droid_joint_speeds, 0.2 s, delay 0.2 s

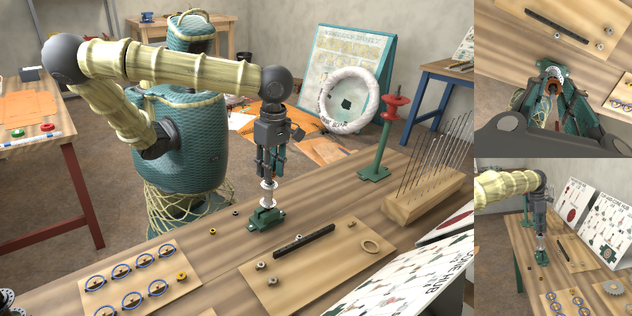R joints 154 33 44 102 -42 -81 49, 656 -164 184, 2 1 -100, -9 -100 -1, 29. Torso joints 274. Base. Camera 1081 -671 622, -63 57 -52, 67 74 0

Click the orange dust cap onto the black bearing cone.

[-0.01, 0.00, -0.02, 0.04, -0.01, 0.05, 0.01, 0.82, 0.000, 0.000, 0.000, 0.00]
